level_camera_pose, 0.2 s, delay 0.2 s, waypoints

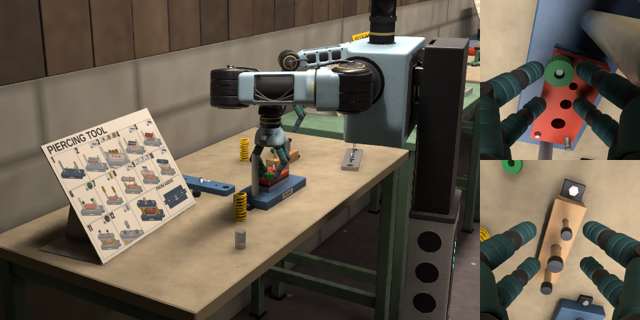R 156 546 2107, 0 100 0, 97 0 -26, 38, tips 19 -27 131, 19 27 131, -19 27 131, -19 -27 131. L 80 583 1738, 0 100 -1, -96 0 28, 26, tips 19 21 131, 19 -21 131, -19 -21 131, -19 20 131. Base. Camera 665, 0 30 95, 100 1 0
R539636777500600500597500474038t500500500i500500500m500500500r500500500 L520646685500600499404500528026t500500500i500500500m500500500r500500500 B500500500

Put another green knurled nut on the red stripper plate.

R539636777500600500597500474039 L520646685500600499403500524005t500487496i500519493m500518494r500483494
